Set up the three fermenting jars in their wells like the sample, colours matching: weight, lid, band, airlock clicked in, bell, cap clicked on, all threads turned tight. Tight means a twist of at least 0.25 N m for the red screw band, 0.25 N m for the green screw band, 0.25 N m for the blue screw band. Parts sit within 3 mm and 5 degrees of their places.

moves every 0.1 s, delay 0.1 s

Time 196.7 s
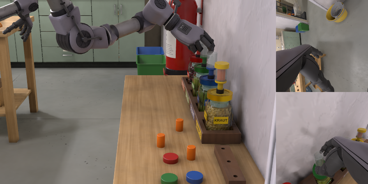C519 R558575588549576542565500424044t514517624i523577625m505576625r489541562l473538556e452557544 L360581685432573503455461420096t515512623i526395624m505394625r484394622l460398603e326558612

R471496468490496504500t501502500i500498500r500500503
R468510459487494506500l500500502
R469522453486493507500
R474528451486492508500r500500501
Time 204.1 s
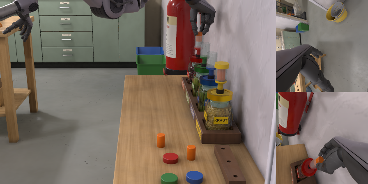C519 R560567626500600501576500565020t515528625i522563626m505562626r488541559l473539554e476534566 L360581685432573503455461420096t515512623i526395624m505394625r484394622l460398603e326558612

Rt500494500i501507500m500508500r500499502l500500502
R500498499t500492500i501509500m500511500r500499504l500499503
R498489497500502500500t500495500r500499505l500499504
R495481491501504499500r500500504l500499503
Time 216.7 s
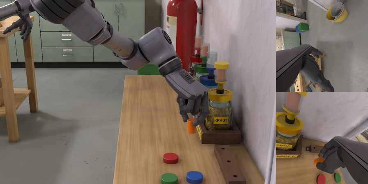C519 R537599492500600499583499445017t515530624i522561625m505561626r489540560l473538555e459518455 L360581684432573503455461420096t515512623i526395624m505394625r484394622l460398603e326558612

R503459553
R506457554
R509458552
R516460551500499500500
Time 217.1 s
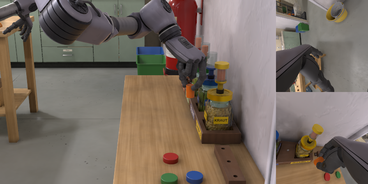C519 R538582514501600500582499443017t515530624i522561625m505561626r488541559l473538554e461533467 L360581685432573503455461420096t515512623i526395624m505394625r484394622l460398603e326558612

R523461552501498500500
R528466549500497501500
R533469549500496500500
R533477546500496500500
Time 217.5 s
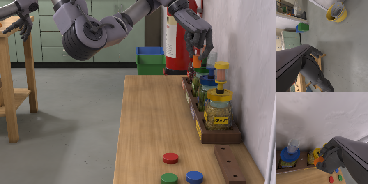C519 R546566534500600500583500445017t515530624i522561625m505561626r488541559l473538554e468549498 L360581684432573503455461420096t515512623i526395624m505394625r484394622l460398603e326558612

R529485540500496500500
R521493528
R514497519500498499500
R507500509
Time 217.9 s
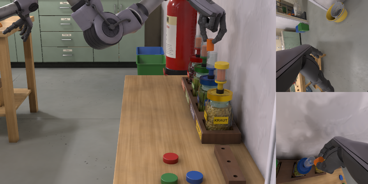C519 R558559551499600500586501449017t515530624i522561625m505561626r488541559l473538554e476548524 L360581685432573503455461420096t515512623i526395624m505394625r484394622l460398603e326558612

hold
hold
hold
hold
R501504500499500502500
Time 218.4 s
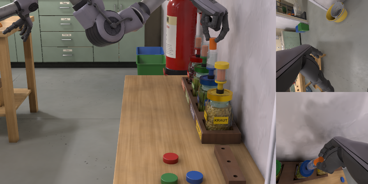C519 R560559553500600500587500450017t515530624i522561625m505561626r488541559l473538554e477548527 L360581685432573503455461420096t515512623i526395624m505394625r484394622l460398603e326558612

R501508501498500503500
R501511501498500503500
R500514500
R500515500
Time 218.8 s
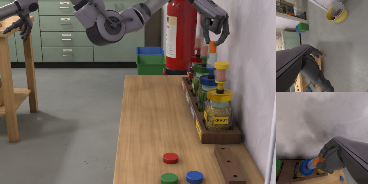C519 R560562553497600498587502450017t515530624i522561625m505561626r488541559l473538554e477547529 L360581685432573503455461420096t515512623i526395624m505394625r484394622l460398603e326558612

R499515500
R500509500
hold
hold
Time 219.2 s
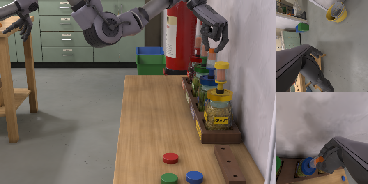C519 R560567553496600498587502450017t515530624i522561625m505561626r488541559l473538554e475549528 L360581685432573503455461420096t515512623i526395624m505394625r484394622l460398603e326558612

hold
Rt500504499i500499500m500497499l500501499
Rt500501500m500499500l500500499
Rt500499500i500501500m500501500l500499500
Rl500499501
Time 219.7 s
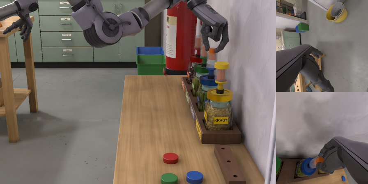C519 R560567553496600498587502450017t515529624i522561625m505561626r488541559l473539554e475549528 L360581685432573503455461420096t515512623i526395624m505394625r484394622l460398603e326558612

Rt500499500i500501500m500501500
R500499500i500501500m500501500
Rt500497500i500503500m500503500
R500498500t500494500i501507500m500508500r500500502l500500501
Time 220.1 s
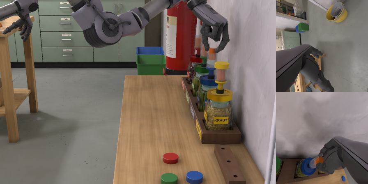C519 R560567553496600498587502450020t515528625i522562625m505563626r488541559l473538554e475549528 L360581685432573503455461420096t515512623i526395624m505394625r484394622l460398603e326558612

R498490499500500499500t500491500i501510500m500511500r500499504l500500503
R494485495500502498500t500490500i501512500m500512500r500499505l500500504
R481496481499506494500t500489500i501512500m500511499r500499505
R467513467498509491500t500490500i501511500m500510499l500500502
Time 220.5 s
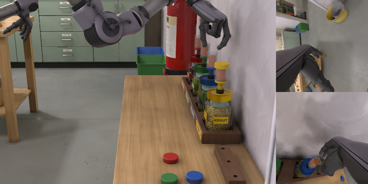C519 R559563553498600498586501449039t515519625i523573625m505574626r489540563l473538557e475548527 L360581685432574503455461420096t515512623i526395624m505394625r484394622l460398603e326558612

R459525457497509492500t500494500
R462526456497508493500m500503500
R468526454497506495500
R472529451497505497500
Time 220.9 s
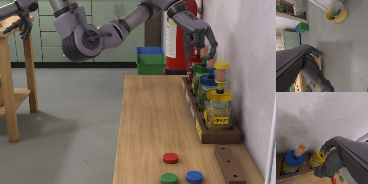C519 R545571537510599494579489439058t515510625i524583625m505583625r489540566l473538559e460555508 L360581685432574503455461420096t515512623i526395624m505394625r484394622l460398603e326558612

R480529448497504499500
R487531445497502500500
R493530445497501501500
R496530445498501502500
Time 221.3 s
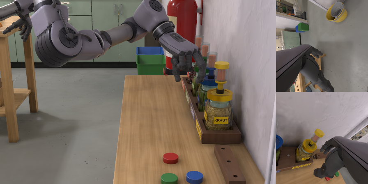C519 R536583515512599489575484436058t515510625i524583625m505583625r489540566l473538559e451548481 L360581685432574503455461420096t515512623i526395624m505394625r484394622l460398603e326558612

R498529445498501503500
R499529443499501503500
R500529444500500503500
R500529442501500504500
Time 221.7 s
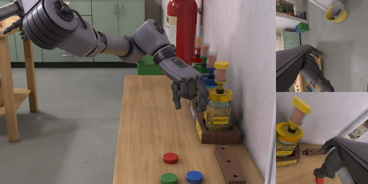C519 R535596492509599486575485435058t515510625i524583625m505583625r489540566l473538559e452531461 L360581684432574502455461420096t515512623i526395624m505394625r484394622l460398603e326558612

R500528443503500504500
R500527444505500504500
R499525450506499503500
R499522459507499502500
